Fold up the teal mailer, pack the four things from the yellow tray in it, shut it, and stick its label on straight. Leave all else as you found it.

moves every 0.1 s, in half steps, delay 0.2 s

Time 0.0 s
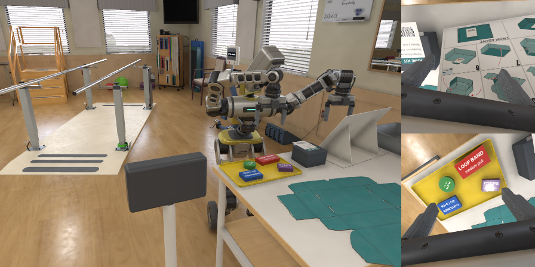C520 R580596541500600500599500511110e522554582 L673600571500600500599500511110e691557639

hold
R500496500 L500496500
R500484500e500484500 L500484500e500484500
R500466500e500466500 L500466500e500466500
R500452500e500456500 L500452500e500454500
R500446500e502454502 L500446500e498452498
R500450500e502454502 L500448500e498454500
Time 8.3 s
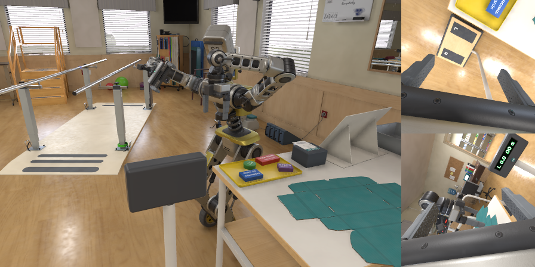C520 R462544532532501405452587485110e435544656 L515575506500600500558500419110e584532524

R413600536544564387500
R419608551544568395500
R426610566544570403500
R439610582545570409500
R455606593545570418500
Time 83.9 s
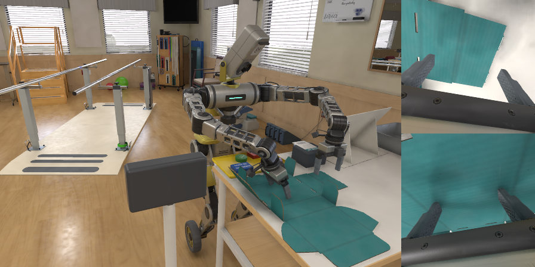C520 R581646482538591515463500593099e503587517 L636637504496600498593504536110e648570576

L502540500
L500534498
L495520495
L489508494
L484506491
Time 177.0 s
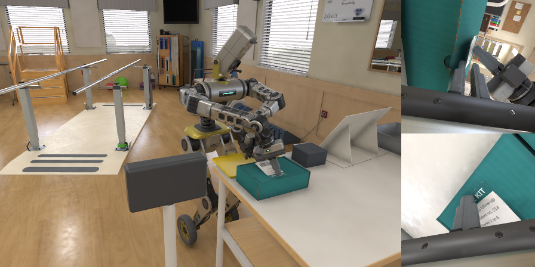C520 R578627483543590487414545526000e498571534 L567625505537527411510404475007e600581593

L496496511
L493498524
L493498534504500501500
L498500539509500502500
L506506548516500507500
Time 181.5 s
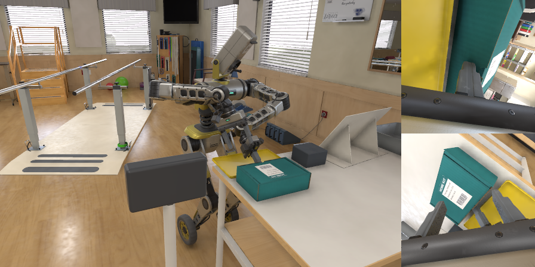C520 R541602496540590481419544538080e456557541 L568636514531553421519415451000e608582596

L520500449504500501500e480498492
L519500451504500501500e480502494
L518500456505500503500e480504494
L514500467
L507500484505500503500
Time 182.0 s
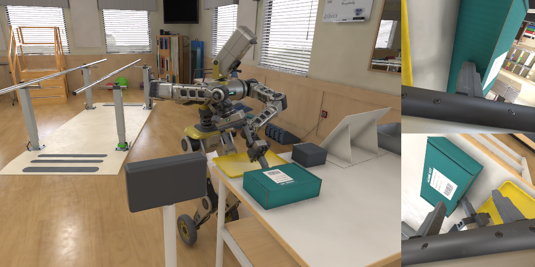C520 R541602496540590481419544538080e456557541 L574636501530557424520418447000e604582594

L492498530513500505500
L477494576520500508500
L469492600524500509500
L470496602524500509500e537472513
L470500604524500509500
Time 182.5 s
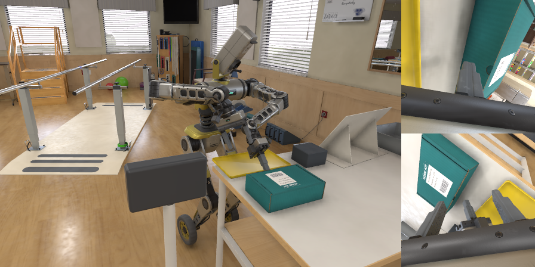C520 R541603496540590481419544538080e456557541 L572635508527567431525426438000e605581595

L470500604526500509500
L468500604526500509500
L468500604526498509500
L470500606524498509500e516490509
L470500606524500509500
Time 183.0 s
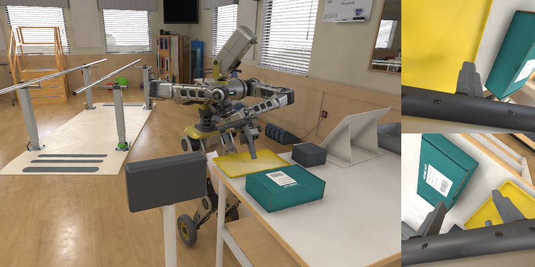C520 R541603496540590481419544538080e456557541 L563635535520583447530444423000e614576598

L470500604526500509500
L470506602526500509500
L472518591522500508500
L477532576518500507500
L481544559515500505500
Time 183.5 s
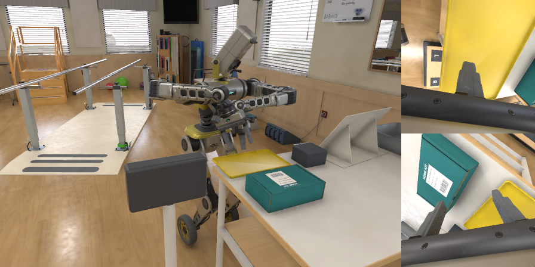C520 R541603496540590481419544538080e456557541 L555636562513594467534465413000e617576600

L486546544511500504500
L493530524
L498510509
hold
L500500500
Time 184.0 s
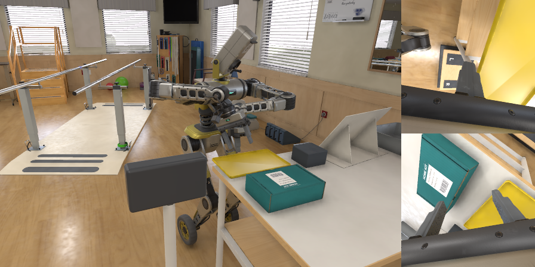C520 R541603496540590481419544538080e456557541 L552645574509597476535474410000e617582600

L502500498
L504504489
L509508476
L514508467
L516502460e500492500
L519500453
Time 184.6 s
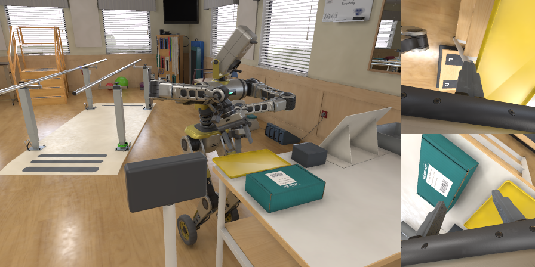C520 R541603496540590481419544538080e456557541 L553646571510597476535474410000e617583601

L520500447
L521500445
L522500447
L516500458
L511498471
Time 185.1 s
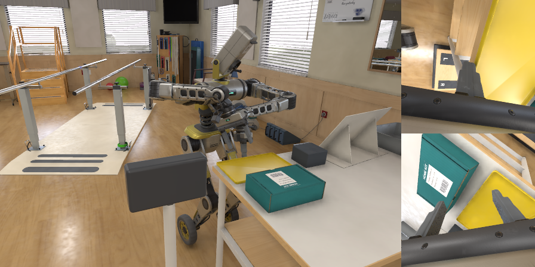C520 R541602496540590481419544538080e456557541 L558646558509597476535474410000e618582601

L503498493
L495492513500500500510
L492478530500500500508
L492462540498498498515
L503444544493500497500
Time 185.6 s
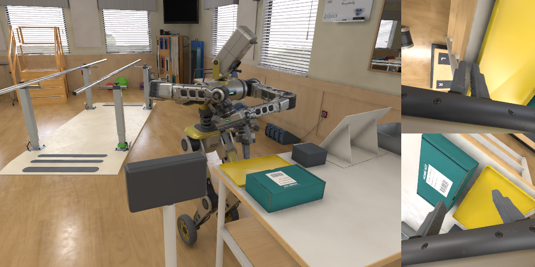C520 R541603496540590481419544538080e456557541 L559645555509597476535474410008e618582601

L513430546493500497520
L525424544491500498500e531452524
L533428542491500496516e535448530
L543430540491500496500
L548432537493500495516
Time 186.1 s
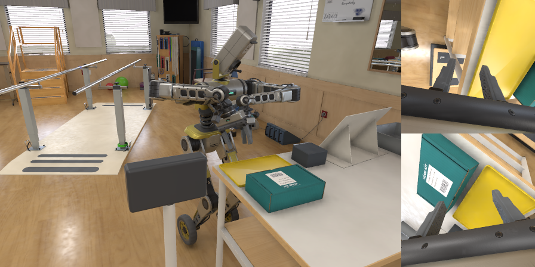C520 R541602496540590481419544538080e456557541 L562628567512595470535467412056e624573605

L548434537493500495500
L546438536491500496500
L529460523
hold
hold
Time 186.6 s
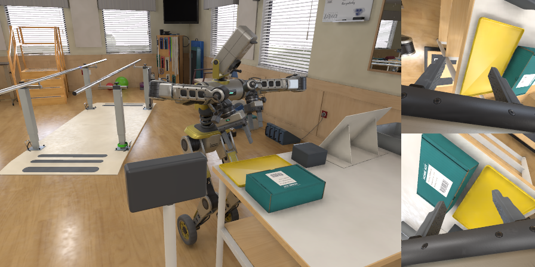C520 R541603496540590481419544538080e456557541 L574610577515591462533459415075e635562617

hold
hold
hold
hold
hold
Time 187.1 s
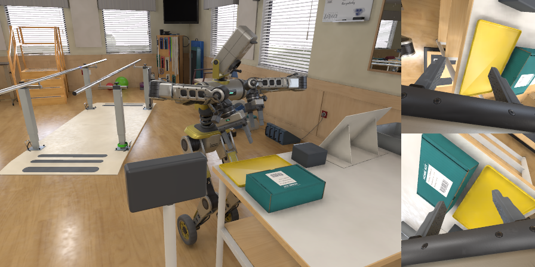C520 R541603496540590481419544538080e456557541 L575610577515591462533459415075e636561618

hold
hold
hold
hold
hold
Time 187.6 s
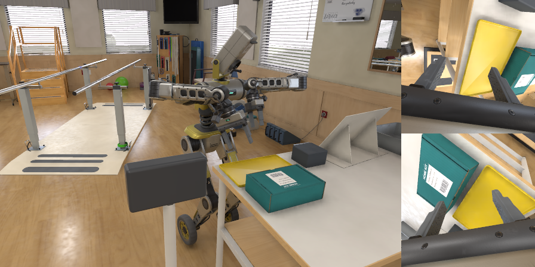C520 R541603496540590481419544538080e456557541 L575610577515591462533459415075e636561618

done
